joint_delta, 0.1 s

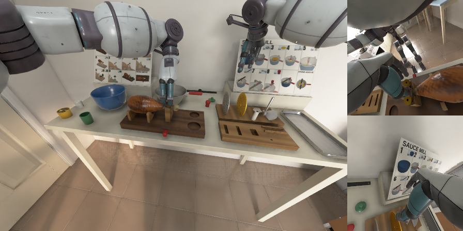R joints 147 45 -95 82 66 -99 81, 889 -370 242, -1 -1 -100, 64 -77 0, 59, tips 21 4 153, 21 112 155, 9 54 93. L joints 147 21 -105 77 142 -106 -119, 709 27 152, 1 0 -100, 100 7 1, 35, tips 21 -30 153, 34 -85 154, 9 -86 154. Torso joints 279. Base. Head 0 36. Camera 265 -1 393, 80 0 -59, 0 -100 0

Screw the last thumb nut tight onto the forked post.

R501500500500500499499499t500500500i500500500m500500499 L503556504537536624696501t501500500i500500500m500500500 T499 B500500500 E500500
